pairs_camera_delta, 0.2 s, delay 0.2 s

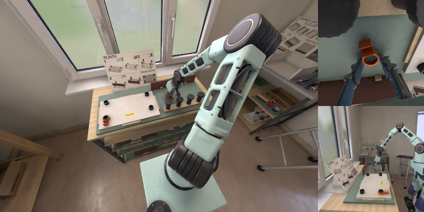R 78 -99 873, -18 31 93, -87 38 -30, 47. Base. Head -17 52. Camera 676, 0 -62 -79

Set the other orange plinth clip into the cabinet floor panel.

position x=-9 y=-30 z=-58 rotation rx=-0.3 ry=+1.7 rz=+2.2 grip=-11 | base forward=+0 left=+0 turn_left=+0.0
